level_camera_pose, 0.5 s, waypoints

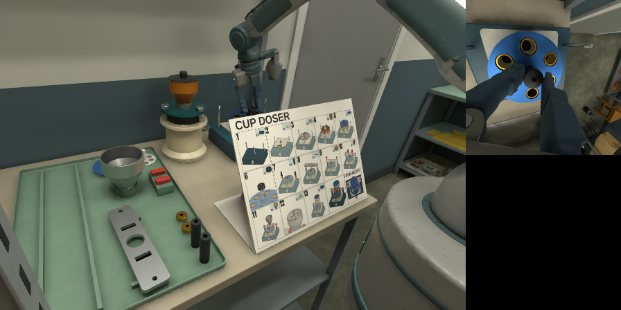R 110 325 920, 26 95 18, 92 -30 24, 34. Base. Camera 483, 4 50 86, 100 -8 0
R528581480526595518592470524034 B500500500

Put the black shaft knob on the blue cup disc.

R528581478531595506594470485025
